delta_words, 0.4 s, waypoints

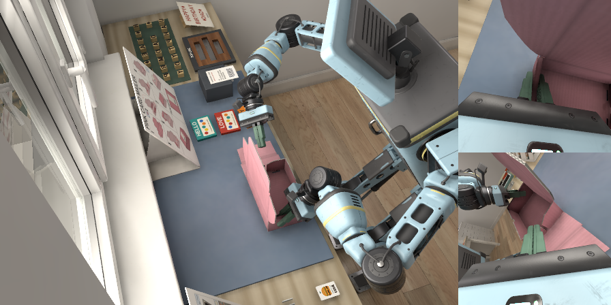R 59 1216 990, 16 47 -87, -85 51 12, 0. L 107 1274 726, -60 77 -19, -31 0 95, 11. Base. Camera 1326, -3 79 62, 100 4 0

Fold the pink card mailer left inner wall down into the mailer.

R left 27 down 12 away 69 tipaway 20 cw 19 tipright 27 close 1 L right 0 tipaway 0 close 11 B500500500
